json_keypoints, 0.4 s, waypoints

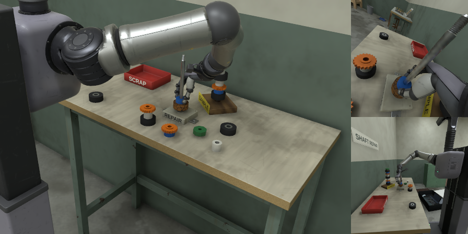R 455 -131 869, -30 17 -94, 49 87 0, 28, tips 12 18 105, 20 58 106, 5 60 105, -8 34 55. Base. Camera -429 -761 1396, 70 52 -48, 61 -79 4
{"arm": {"points": [490.8, -151.6, 982.1, 443.0, -152.3, 869.4, 467.0, -110.2, 869.4], "thumb": [12.0, 17.8, 105.0], "index": [20.4, 58.2, 105.7], "middle": [5.3, 59.5, 105.0], "ring": [-8.2, 33.7, 55.1]}, "base": [0.0, 0.0, 0.000]}

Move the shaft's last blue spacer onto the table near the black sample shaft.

{"arm": {"points": [490.5, -151.3, 1041.1, 447.5, -145.2, 928.1, 463.3, -117.6, 928.1], "thumb": [13.5, 26.8, 102.6], "index": [19.4, 51.4, 104.2], "middle": [4.7, 54.1, 103.8], "ring": [-8.2, 33.7, 52.1]}, "base": [-0.1, 0.3, 0.000]}
